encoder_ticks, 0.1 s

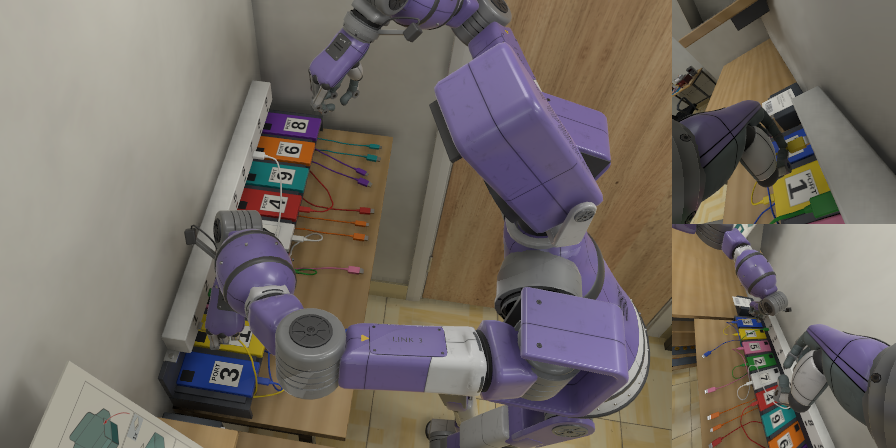R joints 124 71 -67 114 109 -85 5, 398 -225 1264, -1 0 -100, 70 71 -1, 4, tips 18 33 107, 18 61 108, 6 44 74, -10 40 66. L joints 113 15 -107 76 78 -104 157, 551 122 1005, 13 -4 -99, 9 -99 5, 0, tips 16 -38 107, 19 -52 109, 6 -45 63, -10 -43 56. Torso joints 486. Base. Camera 256 595 2078, 10 -57 -82, -98 -17 0
3456,2854,1289,3349,3292,1084,2102,4,18,33,107,18,61,108,6,44,74,-10,40,66,3333,2222,826,2910,2936,866,3834,0,16,-38,107,19,-52,109,6,-45,63,-10,-43,56,486,0,0,2048

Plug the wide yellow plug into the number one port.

3456,2853,1289,3348,3291,1084,2101,4,17,33,107,18,62,107,6,43,74,-10,40,66,3336,2222,828,2906,2937,864,3825,0,19,-53,97,22,-38,98,6,-45,63,-10,-43,56,486,0,0,2048
